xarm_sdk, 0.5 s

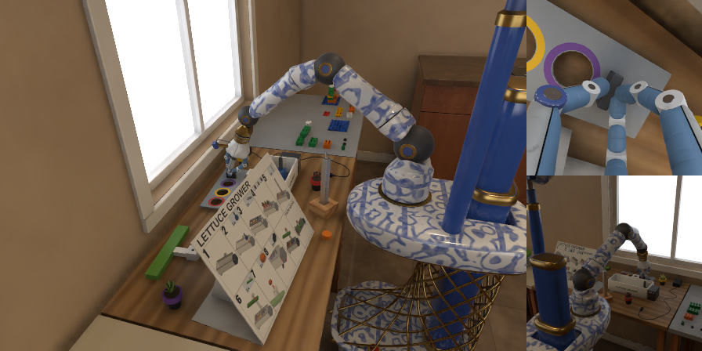R 689 -79 46, 34 0 -94, 4 -100 1, 5, tips 0 -14 146, 4 7 143, -5 7 143. Base. Camera 174 1040 757, 28 -81 -52, -95 -30 -4
arm.set_servo_cartesian([688.6, -79.1, 46.1, 179.3, -19.8, 2.4])
arm.set_gripper_position(30)
arm.move_thumb(0.0, -14.2, 145.6)
arm.move_index(4.5, 7.1, 142.7)
arm.move_middle(-5.3, 7.2, 143.4)
base.move(0.0, 0.0, 0.0)

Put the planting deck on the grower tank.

arm.set_servo_cartesian([681.1, -83.2, 146.3, 179.3, -19.9, 1.9])
arm.set_gripper_position(233)
arm.move_thumb(0.0, 20.6, 119.7)
arm.move_index(-26.4, -15.2, 107.8)
arm.move_middle(27.6, -16.0, 106.4)
base.move(0.0, 0.2, 0.0)
